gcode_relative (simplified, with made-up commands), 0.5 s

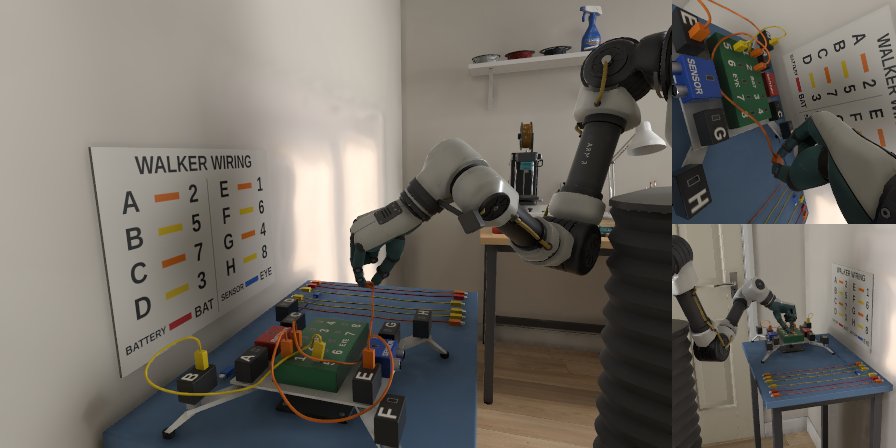R 481 -369 128, -13 -42 -90, 91 -40 5, 2, tips 15 35 125, 16 58 126, 7 45 64, -10 42 57, -22 42 51. Base. Camera 903 97 324, -60 -78 -16, -79 61 -4

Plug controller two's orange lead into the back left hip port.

G91 G1 X51.1 Y36.3 Z93.9 A10.7 B-8.0 C-6.8 S0.3
M100 (little) -0.5 0.1 1.1
